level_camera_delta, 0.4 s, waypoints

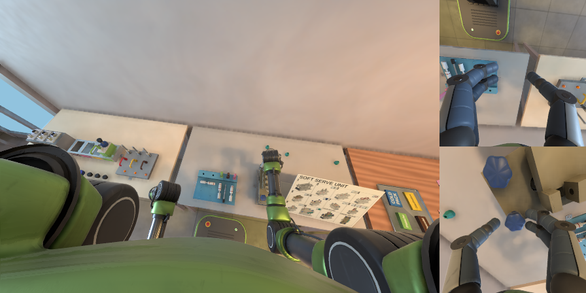R 292 885 388, 0 100 0, -50 0 -86, 42, tips 0 -30 145, 12 29 147, -12 29 147. L -263 784 146, 0 100 0, -99 0 16, 48, tips 0 33 145, 12 -32 146, -12 -32 147. Base. Camera 1022, 0 86 51, 100 0 0

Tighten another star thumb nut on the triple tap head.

R500500500500501500475t500510500i500489500m500490500 L500500500500500500499t500500500i500500500m500500500 B500500500
